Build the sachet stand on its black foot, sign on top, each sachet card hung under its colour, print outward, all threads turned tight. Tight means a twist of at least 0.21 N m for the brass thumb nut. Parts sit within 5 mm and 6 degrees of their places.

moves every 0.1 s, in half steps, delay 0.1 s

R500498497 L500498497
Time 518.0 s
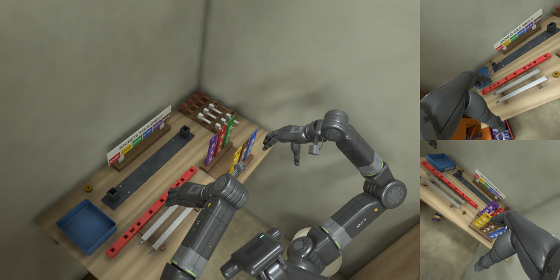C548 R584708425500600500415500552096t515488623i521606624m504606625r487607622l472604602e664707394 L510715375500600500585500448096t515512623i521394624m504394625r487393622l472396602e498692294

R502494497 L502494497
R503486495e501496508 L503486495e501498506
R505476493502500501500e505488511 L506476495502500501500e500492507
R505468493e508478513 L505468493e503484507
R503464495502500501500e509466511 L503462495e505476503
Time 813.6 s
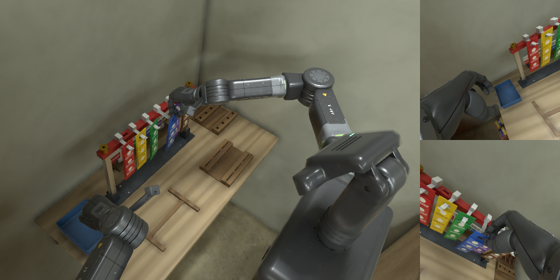C548 R494701458484598511421481558000t515540624i524552625m507554625r490542556l478542551e600654448 L455702358499598522580514442031t515477625i524430625m506430625r490460566l478461559e456661255

R504498498
hold
hold
hold
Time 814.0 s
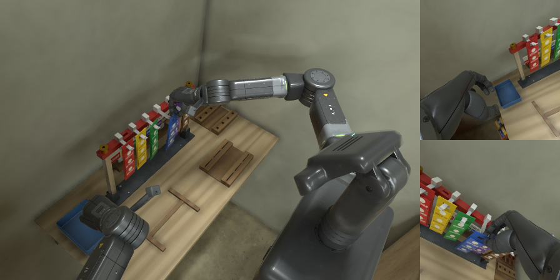C548 R494701458483598511421480558000t515540624i524552625m507554625r490542556l478542551e600654448 L456702358499598522580514442031t515477625i524430625m506430625r490460566l478461559e456661255

hold
R504498498
hold
hold
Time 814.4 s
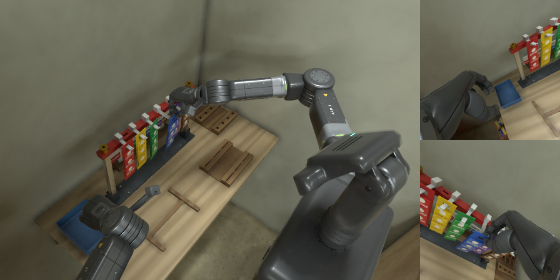C548 R494702458483598511421480558000t515540624i524552625m507554625r490542556l478542551e601654448 L456702358499598522580514442031t515477625i524430625m506430625r490460566l478461559e456661255

hold
R495496503499508502500
R487496507497514500500t502511496i498495498m499496498r500501499
R481498511497512500500t502509497
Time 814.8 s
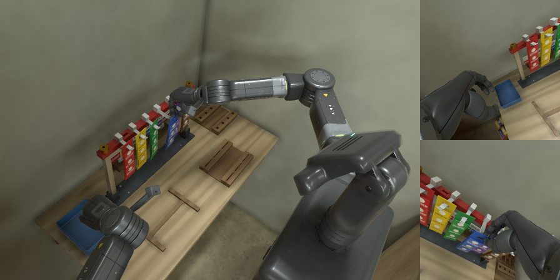C548 R493701459483598511423480561000t515540624i524552625m507554625r490542556l478542551e599654448 L456702358499598522580514442031t515477625i524430625m506430625r490460566l478461559e456661255

R480500512t502508497i498496499m500497499
R482502514500504500500
R483504512502506501500t502507498r500500501e478494498
R483506512502508501500t501507498l501500501e477496497
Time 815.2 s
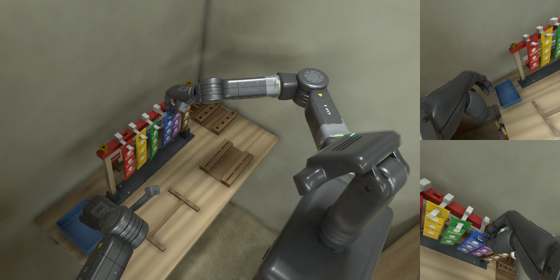C548 R489702462484598511426481565000t515540624i524553626m507554625r490543556l478542551e594654448 L456702358499598522580514442031t515477625i524430625m506430625r490460566l478461559e456661255

R483504512502506501500
R488502509500504500500t501507498i500496499m499498499r500499501l501499501
hold
Rr500499501l500499501
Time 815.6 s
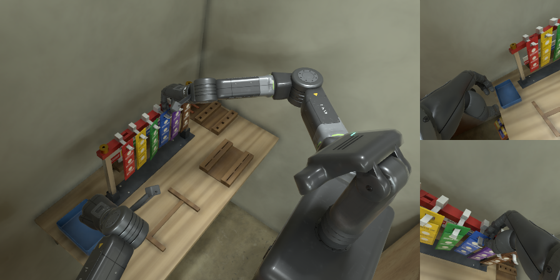C548 R486704464484598512429480568000t515539624i524552626m506554625r490542557l479541552e591654448 L455702358499598522580514442031t515477625i524430625m506430625r490460566l478461559e456660255

R502496497r500500501
hold
hold
Rt501505499i499498499m500498499
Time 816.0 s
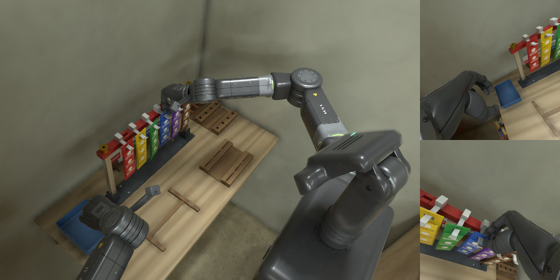C548 R486704464484598512429480568000t515539625i524552626m506554625r490542558l478541553e591654448 L456702358499598522580514442031t515477625i524430625m506430625r490460566l478461559e456660255

Rt500502500i500499500m500499500
Rt500499500i500501500m500501500
Ri500501500m500502500
Rt500498500i500502500m500502500
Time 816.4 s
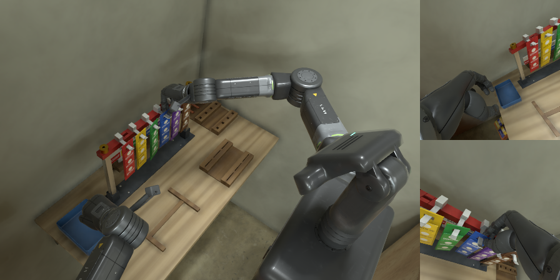C548 R486704464484598512429480568001t515538625i524552626m506555626r490542558l478541553e591654448 L456702358499598522580514442031t515477625i524430625m506430625r490460566l478461559e456660255

Rt500498500i501508502m500503500
Rt501495499i501511500m500505500r500499501l500500501
Ri500511499r500499504l501498503
Rt500498500i500506499r500499505
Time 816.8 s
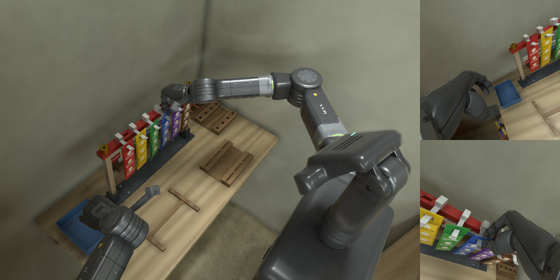C548 R486704464484598512429480568009t515534625i524557627m506559625r490541559l478540553e591654448 L456702358499598522580514442031t515477625i524430625m506430625r490460566l478461559e456660255

Ri500502499l501498503
R501494498r500500504l500500502 L499498494
R501474498r500500502l500500502 L490498474
R504452501r500500502 L479498453
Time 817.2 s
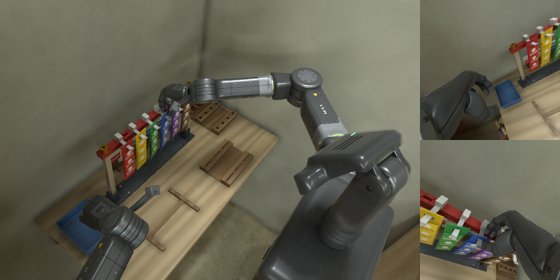C548 R486703464484598512429480568013t515533625i524561625m506561626r490541564l479538557e591654448 L455702357499598522580514442031t515477625i524430625m506430625r490460566l478461559e456660253

R518434509497498500500l500500502 L471498439
R537428521497494500500r500500501 L472498442500502500500
R556426539494492501500 L484498462
R568428549493488499500
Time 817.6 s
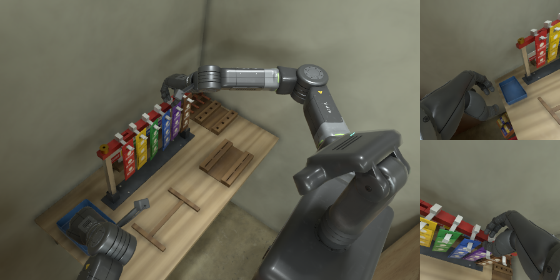C548 R493688468484598510427481566013t515533625i524561625m506561626r490541566l478539559e598649448 L449702346499598522580514441031t515477625i524430625m506430625r490460566l478461559e461660241

R573432555493488499500
R572434554493488499500
R564442545493490499500e551484494
R552452534494492501500 Le499494502
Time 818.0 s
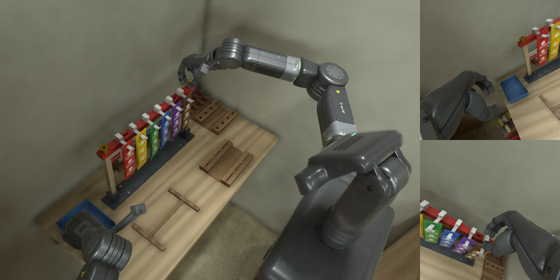C548 R505677477483599504422485561013t515533625i524561625m506561626r490541566l478539559e610646447 L449702346499598522580514441031t515477625i524430625m506430625r490460566l478461559e461660241

R530470516497494500500
hold
R501498498
hold
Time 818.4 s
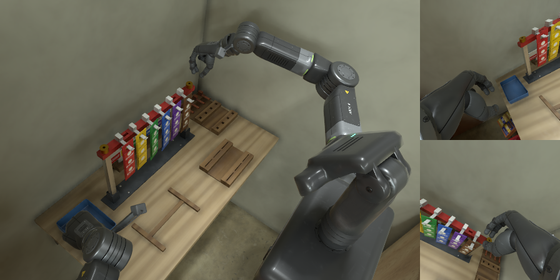C548 R511672481483599501420485558013t515533625i524561625m506561626r490541566l478539559e613646447 L449702346499598522580514441031t515477625i524430625m506430625r490460566l478461559e461659241

hold
hold
B503498500
B511490500
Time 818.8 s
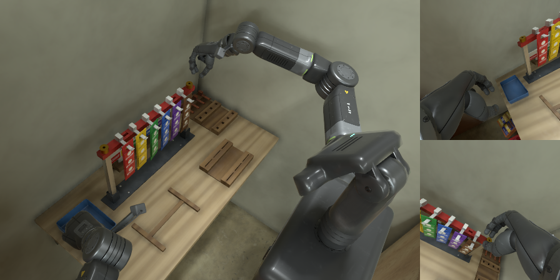C548 R511672481483599501420486558013t515533625i524561625m506561626r490541566l478539559e613646447 L449702346499598522580514441031t515477625i524430625m506430625r490460566l478461559e460659242

B522480499
B533471499
B540465499
R496508515498500499500 B543462499
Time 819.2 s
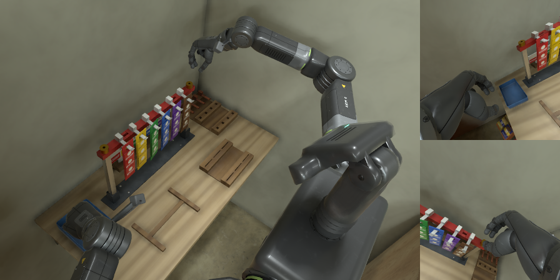C548 R508671493483598502420485558013t515533625i524561625m506561626r490541566l478539559e609646463 L447702359499597522580514441031t515477625i524430625m506430625r490460566l478461559e456659259

B541463498
B536467498
B527475499
B517485500
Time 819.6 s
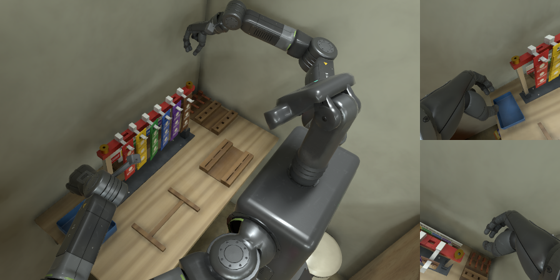C548 R504673519484599501420486559013t515533625i524561625m506561626r490541566l478539559e606645484 L442703384499598521579513441031t515477625i524430625m506430625r490460566l478461559e452659279

hold
hold
hold
hold
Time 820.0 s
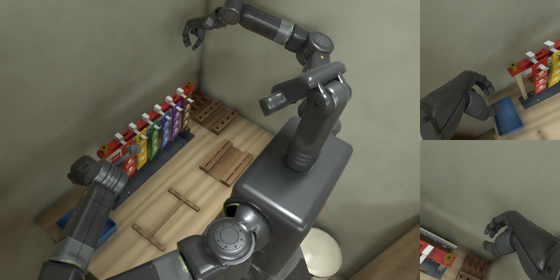C548 R504672520483599502420485559013t515533625i524561625m506561626r490541566l478539559e606645486 L441702385499598522579514441031t515477625i524430625m506430625r490460566l478461559e452659280

L498500509
hold
hold
hold
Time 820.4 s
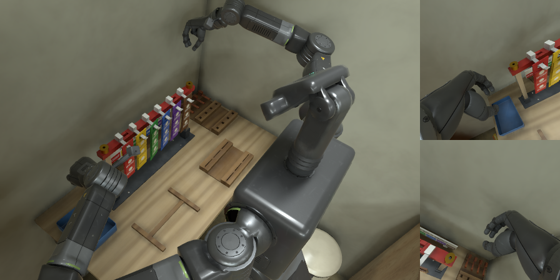C548 R503673521483599501421486559013t515533625i524561625m506561626r490541566l478539559e605646486 L441702387499598522579514441031t515477625i524430625m506430625r490460566l478461559e452659282

hold
hold
hold
R500500500 L500500500
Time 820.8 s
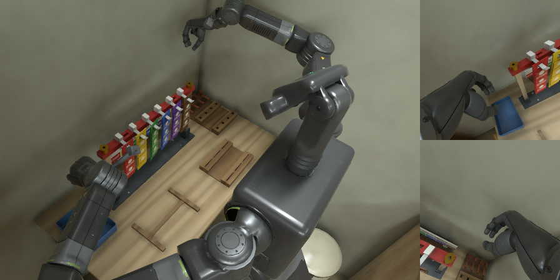C548 R503672520483599501420486559013t515533625i524561625m506561626r490541566l478539559e605646486 L441702386499598522579514441031t515477625i524430625m506430625r490460566l478461559e452659281

R500510500e495528504 L500510500e500530500
R501524498e491558505 L501526498e502562501
R501542498e491580505 L502542497e502584501
R500550497e491584505 L501550498e502588504
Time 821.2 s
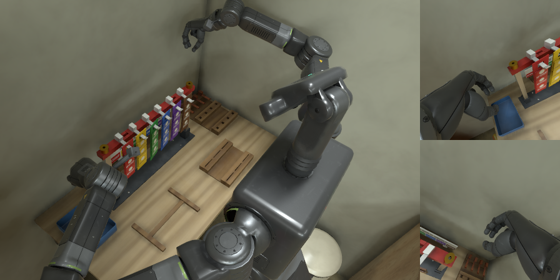C548 R503676521483599501420486559013t515533625i524561625m506561626r490541566l478539559e604655487 L441706386499598522579514441031t515477625i524430625m506430625r490460566l478461559e452669282

R500556497e491584505 L501556498e502586504
R501552498e492576504 L501552498500500500500e500578503
R501548498e491572505 L501548498e499574504
R501544498e489570504 L500544500e499572504
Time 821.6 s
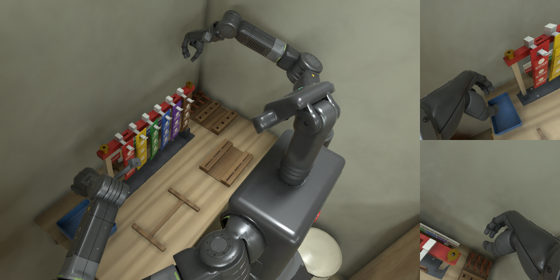C548 R503688521483599501420486559013t515533625i524561625m506561626r490541566l478539559e603671488 L441717386499598522579514441031t515477625i524430625m506430625r490460566l478461559e452685282

R500538497e489564504 L500540500e499566504
R500538497e489560504 L500538497e499564504
R501538498e488564506 L500538497e499568504
R501530498e485566506 L502532497e497570508
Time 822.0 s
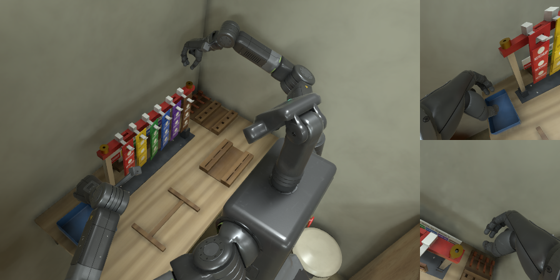C548 R503696521483599501420486559013t515533625i524561625m506561626r490541566l478539559e601685489 L441726386499598522579514441031t515477625i524430625m506430625r490460566l478461559e452699283

R502514497e484556505 L501516498e497560510
R502500497e486532502 Le499536507
L501496498
hold
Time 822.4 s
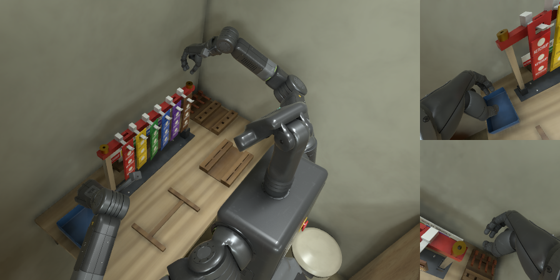C548 R503699521483599501420486559013t515533625i524561625m506561626r490541566l478539559e598692489 L441729386499598522579514441031t515477625i524430625m506430625r490460566l478461559e452707285

hold
hold
hold
Rt500495500i500507502m500502500r500499501
Rt500482502i500520503m500514502r500497512l501499504
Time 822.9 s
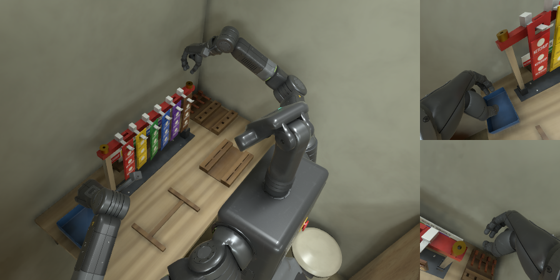C548 R503699521483599501420486559013t515533625i524561625m506561626r490541566l478539559e598692489 L441729386499598522579514441031t515477625i524430625m506430625r490460566l478461559e452707285

Rt500466501i500535501m499527503r499507538l501501527
Rt500463499i498536498m498539500r496541554l497525547
Rt500471496i497525496m498529499r498568541l493560539
Ri497512497m499519497l490562517
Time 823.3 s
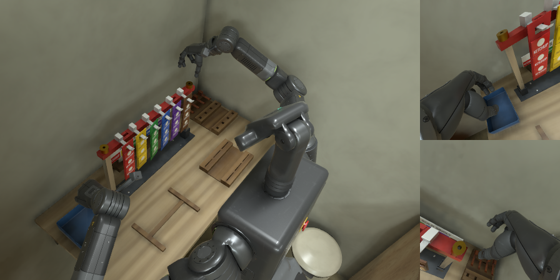C548 R503699521483599501420486559083t515498626i523599626m505594628r488559615l478548598e598692489 L441729386499598522579514441031t515477625i524430625m506430625r490460566l478461559e452707285

Rr500527502l496539498
Rr500510498l500514495
R500502500500498500500t500502500i500494501m500499499r500499499l502488504
R497520508500490500500t500508501i500488501m500492499r500493499l501492504
